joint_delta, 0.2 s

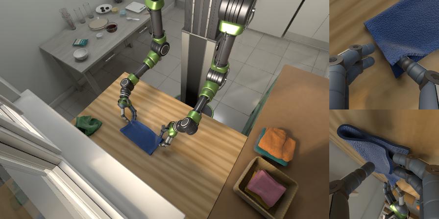R joints 12 -9 84 95 -37 112, 535 -149 842, 45 63 -64, -85 9 -51, 28, tips 0 -23 145, 12 22 147, -12 22 147. L joints 3 -2 87 48 -81 20, 551 112 838, 67 -32 -67, -60 -76 -24, 29, tips 0 24 146, 12 -22 147, -12 -22 147. Torso joints 708. Base. Camera 820 407 1833, -40 -35 -85, -57 82 -7

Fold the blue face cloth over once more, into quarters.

R523487517487478510499t500500500i500500500m500500500 L511483524499487497501t500500500i500500500m500500500 B500500500
